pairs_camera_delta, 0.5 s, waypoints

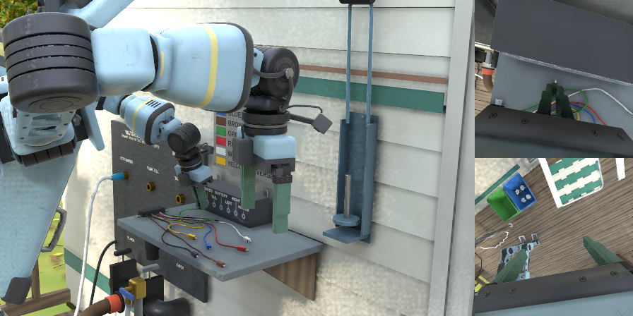R 38 80 925, -1 98 22, 36 21 -91, 110. L -102 131 1796, 21 89 40, 64 19 -75, 10. Base. Camera 568, 1 -98 -22

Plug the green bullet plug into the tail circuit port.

R: position x=+0 y=+0 z=+0 | L: position x=+14 y=-3 z=+11 rotation rx=+0.0 ry=+0.4 rz=+0.1 grip=-10
